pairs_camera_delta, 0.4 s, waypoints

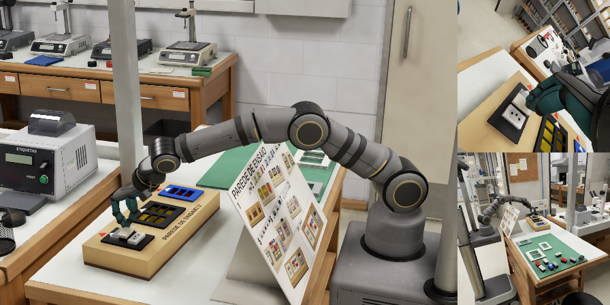R -240 166 1426, 0 92 40, -92 -16 36, 0, tips 13 36 102, 17 44 104, 3 46 104. Base. Camera 793, 0 -93 -38

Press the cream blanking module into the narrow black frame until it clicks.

position x=+1 y=+5 z=+3 rotation rx=-0.7 ry=+0.0 rz=+0.0 grip=+4 thumb thumb_x=+0 thumb_y=-5 thumb_z=+2 index index_x=+0 index_y=+3 index_z=+2 middle middle_x=+0 middle_y=+1 middle_z=+1 | base forward=+0 left=+0 turn_left=+0.0
